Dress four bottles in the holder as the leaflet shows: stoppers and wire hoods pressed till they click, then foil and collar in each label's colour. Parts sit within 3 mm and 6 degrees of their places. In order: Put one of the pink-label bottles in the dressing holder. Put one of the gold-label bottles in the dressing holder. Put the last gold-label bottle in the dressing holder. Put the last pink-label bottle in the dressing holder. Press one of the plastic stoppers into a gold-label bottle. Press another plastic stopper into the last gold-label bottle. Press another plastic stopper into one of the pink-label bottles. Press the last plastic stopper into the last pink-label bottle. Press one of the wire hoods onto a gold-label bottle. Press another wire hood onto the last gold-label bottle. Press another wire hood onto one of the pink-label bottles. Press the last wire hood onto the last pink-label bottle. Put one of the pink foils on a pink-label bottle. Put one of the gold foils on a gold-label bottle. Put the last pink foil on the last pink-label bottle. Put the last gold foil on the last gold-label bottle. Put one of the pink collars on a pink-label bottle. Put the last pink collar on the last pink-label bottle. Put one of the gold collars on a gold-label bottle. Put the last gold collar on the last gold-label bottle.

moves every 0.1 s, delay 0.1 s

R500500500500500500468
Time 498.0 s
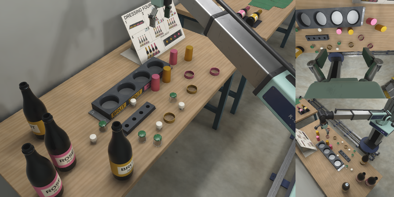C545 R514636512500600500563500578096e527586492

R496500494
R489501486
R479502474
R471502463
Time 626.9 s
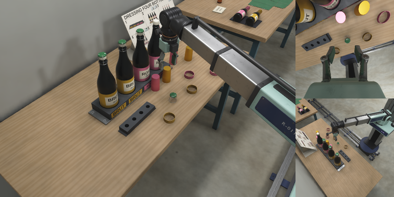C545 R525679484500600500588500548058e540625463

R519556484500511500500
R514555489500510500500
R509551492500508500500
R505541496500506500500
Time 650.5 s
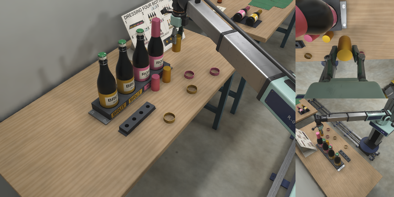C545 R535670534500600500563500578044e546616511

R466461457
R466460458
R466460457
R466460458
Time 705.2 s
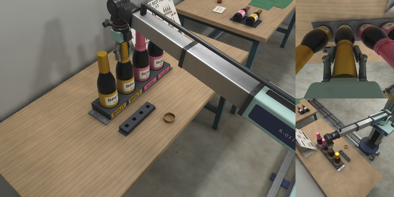C545 R473664489500600500563500578052e490610471

hold
hold
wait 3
R500488500
R500475500
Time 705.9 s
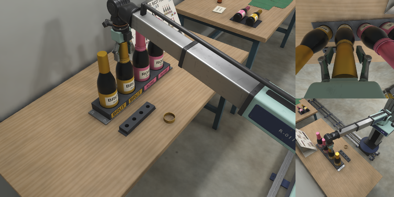C545 R473663489500600500563500578066e490610471

R500458500
R500448500500500500506
R501447499
R502454498
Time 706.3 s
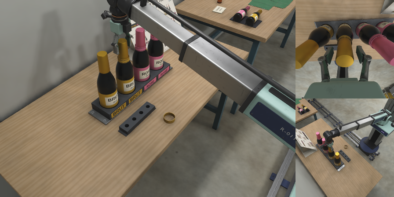C545 R473649489500600500563500578072e490595471

R506473495
R511492491
R519514486
R525530481
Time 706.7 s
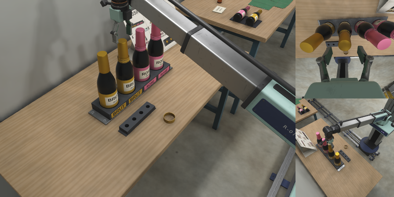C545 R475640487500600500563500578072e493590469

R530542477
R533548474
R534550473
R535551472
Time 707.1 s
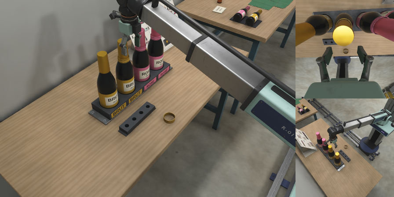C545 R486655479500600500563500578072e504605460

R535550473
R535551472
R535551473
R535551472
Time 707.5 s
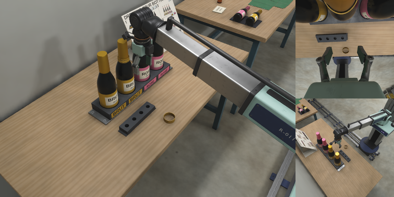C545 R498673469500600500563500578072e517621450

R535550472
R535550472
R535550473
R535551473
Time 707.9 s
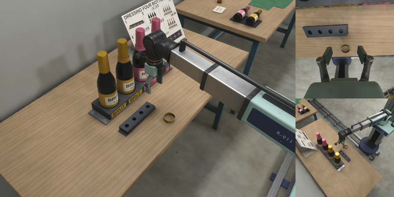C545 R510691459500600500563500578072e529637440

R533548474
R530544476
R524534481
R517524487
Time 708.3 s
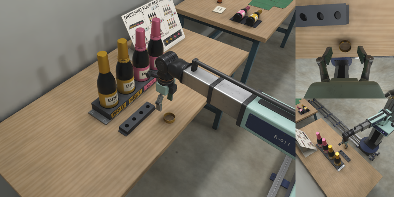C545 R521707450500600500563500578072e539650431

R510513493
hold
hold
hold
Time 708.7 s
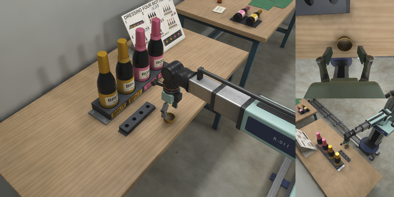C545 R525712448500600500563500578072e542653429

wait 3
R500509499
R500517499
R500521499
R500519500
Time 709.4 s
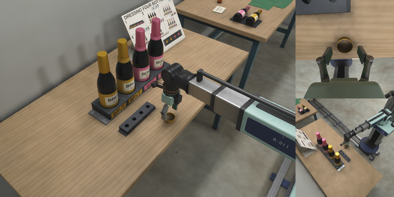C545 R525716447500600500563500578072e541657429

R500512500
hold
hold
R500500500500500500476
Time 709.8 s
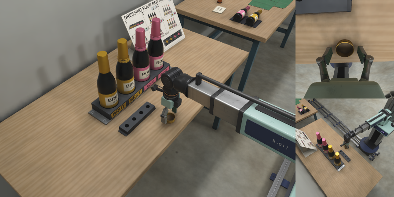C545 R525720447500600500563500578072e541659429

hold
hold
hold
hold
hold
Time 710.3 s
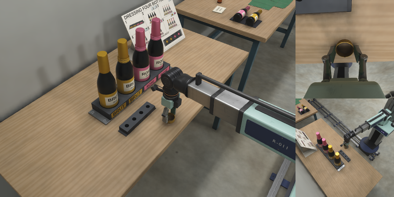C545 R525720447500600500563500578052e541659429

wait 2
R500488500
R499475500
R497458501
R494447501
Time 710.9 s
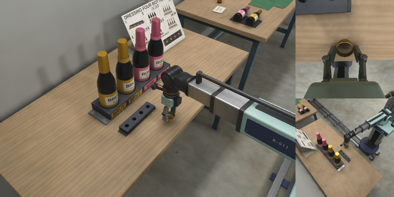C545 R525714447500600500563500578052e541653429

R490440503
R486437503
R480438505
R475439506
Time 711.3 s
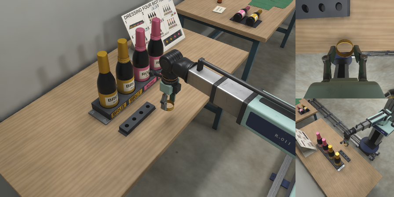C545 R521693448500600500563500578052e537635430

R469442508
R464444509
R459447510
R455450511
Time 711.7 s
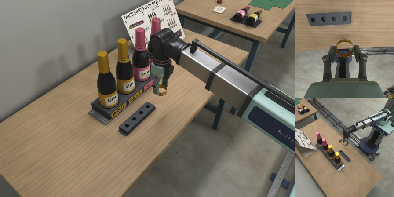C545 R510673451500600500563500578052e526618434

R452453512
R450456512
R449457513
R449458512
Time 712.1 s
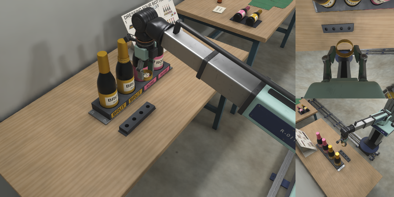C545 R494657455500600500563500578052e509603439

R449458513
R450458512
R449458512
R450458512
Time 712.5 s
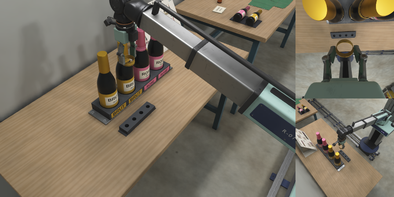C545 R476642460500600500563500578052e492590445

R453462512
R456471511
R465489509
R474506506
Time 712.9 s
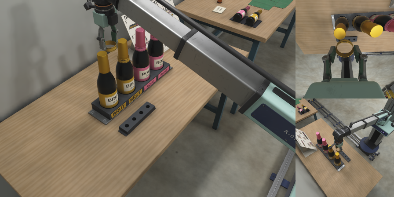C545 R460629464500600500563500578052e477580450

R485518504
R492521502
R497515501
R499508500
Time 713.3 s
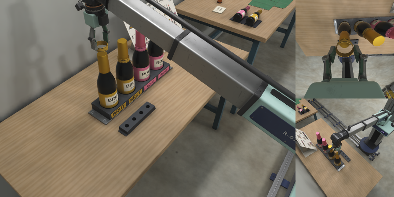C545 R454635465500600500563500578052e473585451

hold
hold
hold
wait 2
R501509500
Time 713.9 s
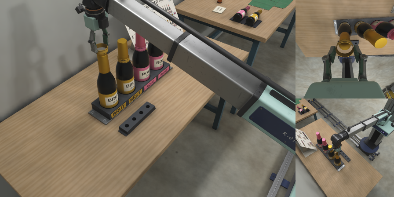C545 R454636465500600500563500578052e473586450

R501519499
R501529499
R500535500500499501500
R500538500
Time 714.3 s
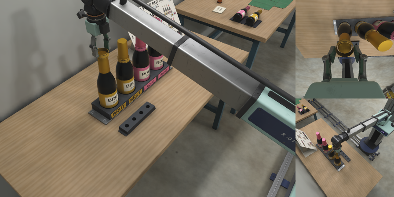C545 R454644465500600500563500578052e474593450

R500539500
R500538500
R500537500
R500530500
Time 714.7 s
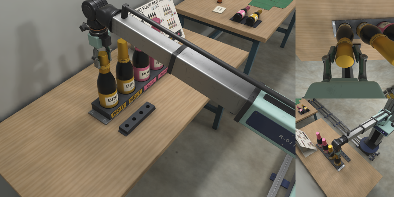C545 R454658465499600500562500578053e474605450

R501523500
R500512500
R500506500
hold
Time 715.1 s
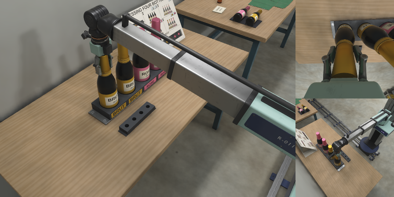C545 R454664465499600500562500578053e474610450

hold
hold
R501500500500500500513
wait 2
R500500500
